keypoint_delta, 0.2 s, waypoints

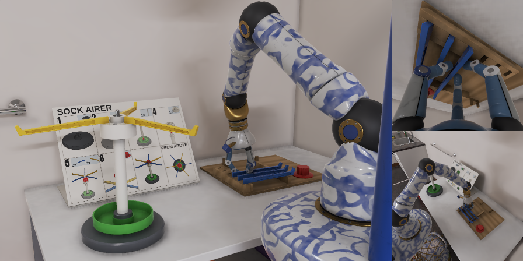R 156 414 1221, 16 98 8, -44 -1 90, 23, tips 0 -20 146, 17 10 146, -17 10 146. Base. Camera 1217, 0 22 98, 100 1 0

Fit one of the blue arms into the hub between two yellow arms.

R500500500497500507503500493t500504500i497498500m504498500 B500500500
